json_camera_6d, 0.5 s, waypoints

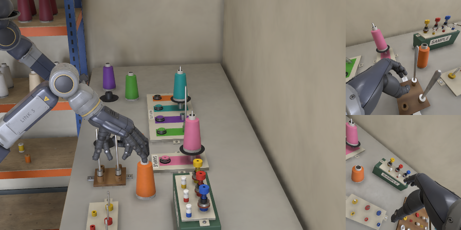R -130 98 1255, 1 91 42, 100 -4 6, 96, tips 15 -12 123, 21 106 124, 4 106 125, -13 107 122, -28 104 102. L -175 128 1604, 5 99 -9, -100 5 -6, 28, tips 15 -25 124, 24 -69 126, 7 -69 125, -10 -40 66, -22 -39 59. Base. Camera 1693, -1 -91 -41
{"right": {"position": [-0.130, 0.098, 1.255], "rotation": [-0.069, -0.415, 0.907, 0.998, -0.038, 0.058], "gripper": 0.096, "thumb": [0.015, -0.012, 0.123], "index": [0.021, 0.106, 0.124], "middle": [0.004, 0.106, 0.125], "ring": [-0.013, 0.107, 0.122], "little": [-0.028, 0.104, 0.102]}, "left": {"position": [-0.175, 0.128, 1.604], "rotation": [0.059, -0.098, -0.993, -0.997, 0.047, -0.064], "gripper": 0.028, "thumb": [0.015, -0.025, 0.124], "index": [0.024, -0.069, 0.126], "middle": [0.007, -0.069, 0.125], "ring": [-0.010, -0.040, 0.066], "little": [-0.022, -0.039, 0.059]}, "base": [0.000, 0.000, 0.000]}

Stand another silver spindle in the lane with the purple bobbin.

{"right": {"position": [-0.130, 0.098, 1.255], "rotation": [-0.069, -0.415, 0.907, 0.998, -0.038, 0.058], "gripper": 0.096, "thumb": [0.015, -0.012, 0.123], "index": [0.021, 0.106, 0.124], "middle": [0.004, 0.106, 0.125], "ring": [-0.013, 0.107, 0.122], "little": [-0.028, 0.104, 0.102]}, "left": {"position": [-0.172, 0.164, 1.589], "rotation": [0.059, -0.098, -0.993, -0.997, 0.046, -0.063], "gripper": 0.029, "thumb": [0.015, -0.025, 0.124], "index": [0.024, -0.069, 0.126], "middle": [0.007, -0.069, 0.125], "ring": [-0.010, -0.040, 0.066], "little": [-0.022, -0.039, 0.059]}, "base": [0.000, 0.000, 0.000]}
